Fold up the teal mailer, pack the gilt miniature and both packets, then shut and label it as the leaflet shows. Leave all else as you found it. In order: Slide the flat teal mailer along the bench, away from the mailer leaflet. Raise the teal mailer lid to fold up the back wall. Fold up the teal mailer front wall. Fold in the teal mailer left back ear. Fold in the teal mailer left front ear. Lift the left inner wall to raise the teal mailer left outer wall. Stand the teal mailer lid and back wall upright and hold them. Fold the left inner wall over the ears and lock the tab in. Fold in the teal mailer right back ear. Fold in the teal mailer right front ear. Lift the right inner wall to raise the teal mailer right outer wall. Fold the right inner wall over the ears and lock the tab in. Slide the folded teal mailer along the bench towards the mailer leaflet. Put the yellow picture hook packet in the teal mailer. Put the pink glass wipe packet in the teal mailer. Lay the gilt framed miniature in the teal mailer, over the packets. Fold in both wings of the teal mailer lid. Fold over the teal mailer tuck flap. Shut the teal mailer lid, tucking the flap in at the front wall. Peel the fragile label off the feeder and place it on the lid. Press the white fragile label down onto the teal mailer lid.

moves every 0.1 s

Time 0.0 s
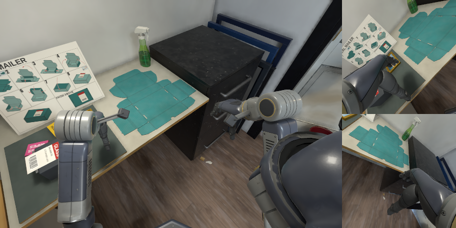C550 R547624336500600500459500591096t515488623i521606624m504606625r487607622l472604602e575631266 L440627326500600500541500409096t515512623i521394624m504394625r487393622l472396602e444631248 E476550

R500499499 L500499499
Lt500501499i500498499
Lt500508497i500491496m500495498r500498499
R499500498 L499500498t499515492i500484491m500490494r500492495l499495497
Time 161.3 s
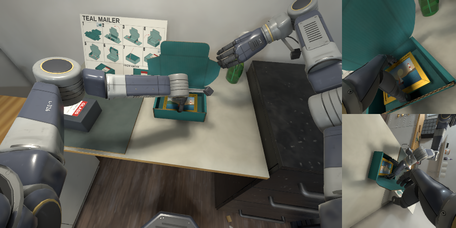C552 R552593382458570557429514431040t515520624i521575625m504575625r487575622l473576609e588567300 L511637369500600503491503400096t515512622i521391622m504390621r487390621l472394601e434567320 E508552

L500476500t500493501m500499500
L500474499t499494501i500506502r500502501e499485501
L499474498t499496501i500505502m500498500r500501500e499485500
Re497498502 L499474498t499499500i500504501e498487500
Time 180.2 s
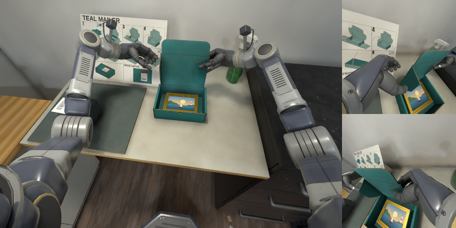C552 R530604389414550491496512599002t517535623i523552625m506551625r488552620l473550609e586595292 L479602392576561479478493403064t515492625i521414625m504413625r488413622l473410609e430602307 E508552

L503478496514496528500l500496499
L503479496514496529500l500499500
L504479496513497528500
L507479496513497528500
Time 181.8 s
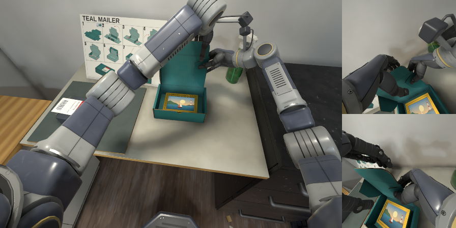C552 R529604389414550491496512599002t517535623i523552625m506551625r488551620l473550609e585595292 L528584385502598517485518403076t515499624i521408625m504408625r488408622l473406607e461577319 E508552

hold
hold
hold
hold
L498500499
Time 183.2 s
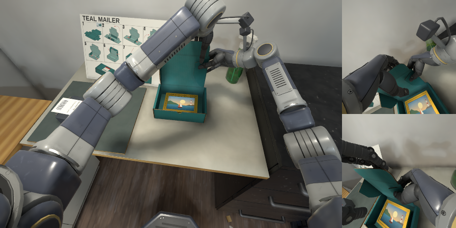C552 R530604389414550491496512599002t517535624i523552625m506551625r488551620l473550609e586595292 L527582381504598519484519403077t515499624i521407625m504408625r488408622l473406607e459578319 E508552

L497502477506500499500
L497504478506500499500
Rt499528487i497490495 L497507479505500499500i500503500
Rt500529488i497493497m499491495l501498499 L497509479505500499500
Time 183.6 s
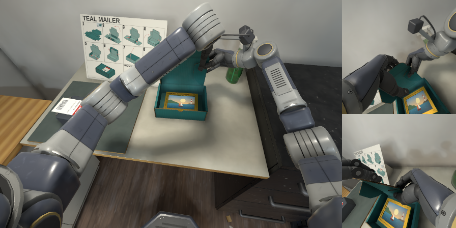C552 R529604389414550490496512599003t515532624i522548623m506550624r488552620l473551609e586595293 L526584372505596528485529405079t515499624i521404625m504405625r488406622l473406607e455585318 E508552

L498511480505500499500i500505501m500503500
Rt501531487i500496498 L498514482505500499500i500506501m500504500e490514495
Ri500497499l501499500 L498511487i500507501m500505500
L499506494i500508501m501506500
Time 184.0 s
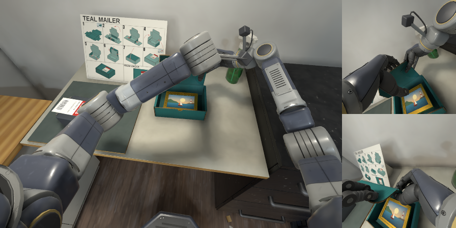C552 R529604389414550490495512599003t515531624i521548623m505550624r488552620l473550609e586596293 L526588366507593535486536408080t515499624i521404625m504405625r488406622l473406607e451591316 E508552

Rt501532486 Lm501506500
Ri500496498 Li500508501m500506500
Lm500506500
Rt502532486
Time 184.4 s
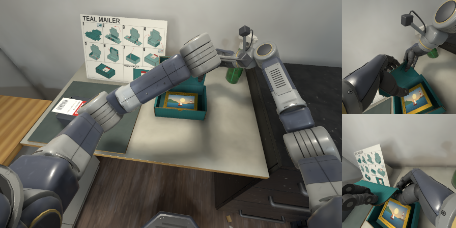C552 R529604389414550490495512599003t515531624i520548623m505550624r488552620l473550610e586595293 L526589366507593535486536408077t515499624i521407625m504407625r488407622l473406607e451591316 E508552

Li500507501m500505500
Lm500505500
Li500506500
Lm500504500
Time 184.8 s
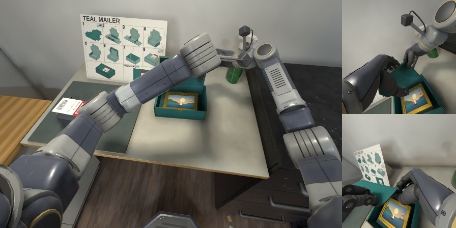C552 R529604389414550490495512599003t515532624i521548623m505550624r488552620l473550610e586595293 L526589366507593535486536408076t515499624i521408626m504409625r488407622l473406607e451591316 E508552

hold
Ri500497499l501498499 Lm500503500
L499505500503500500500
L499510500509500500500
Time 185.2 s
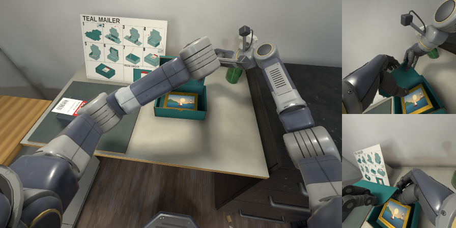C552 R529604389414550490496512599003t515532624i521549624m505550624r488552620l473550609e586595293 L526589366507592539486540409075t515499624i521409625m504409625r488407622l473406607e451592316 E508552

L499515500512499499500i500504501m500502500
L499517501512499499500i500503501
L498519501508499499500m500501500
L497521501502499500500i500502500
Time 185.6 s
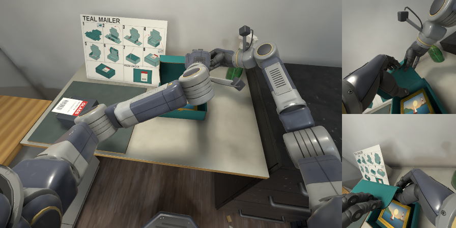C552 R529604389414550490496512599003t515533624i521550624m505551625r488552621l473550609e586595293 L526595366508585553488553416074t515499624i521410626m504410625r488407622l473406607e447599312 E508552

L497521503496500501500i500501500m499500500
L497521507493500502500
L497517508493499501500i500499500m499500500
Rt501529487i499494497m500489494 L497510505i500497499
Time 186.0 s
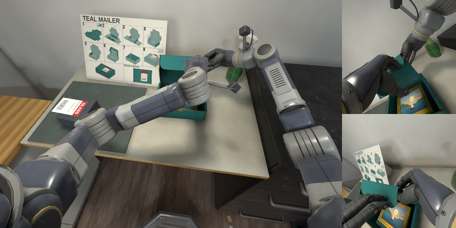C552 R529604389414550491496512599002t515534624i521550624m505551625r488552621l473550609e586595293 L525602368507588547487548413075t515499624i521411626m504408624r488407622l473406607e446602310 E508552

hold
Li500497500
Lm499500501
Rt500517494i500497499m498493496r500498499l501499499 L498501501e500495503
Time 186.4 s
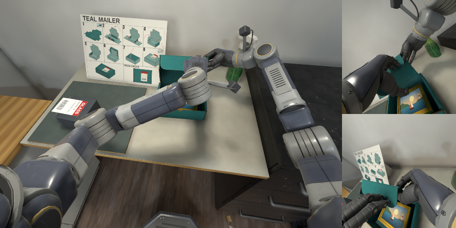C552 R529604389414550490496512599002t515534624i521550624m507551624r488552621l473550609e585595293 L525602368507588547487547413077t515499624i521408626m504408624r488407622l473406607e446602311 E508552

Rt500502500i500499500m499499500r500499500l500499500 L499493498m499500502
Rt500499500i500501500m500501500r500501500l500501500 L499486498
Rt500498500i500503500m501503500r500503500l500502500 L501483501501499500500
Rt499497499i500504500m501504500r500504500l500503500 L502483505503500500500m500498500
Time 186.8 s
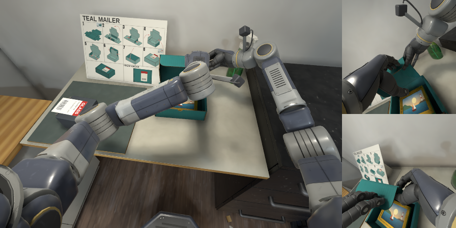C552 R530604389414550490496512599009t516530624i521553624m507554625r488555621l474552609e586595292 L526596367506588548488548413076t515499624i521407626m503408626r488407622l473406607e447598312 E508552

Rt499495500i500510501m501511501r500511501l499509500 L502483507501500500500
Rt499494500i500514501m500513501l499516500 L502483509499500500500
Ri500513501m498509500r500509500l500513499 L502483510498500500500
R502498497502500500500t500494500i500509501m498506500r500507500l500510500 L500485512493500501500
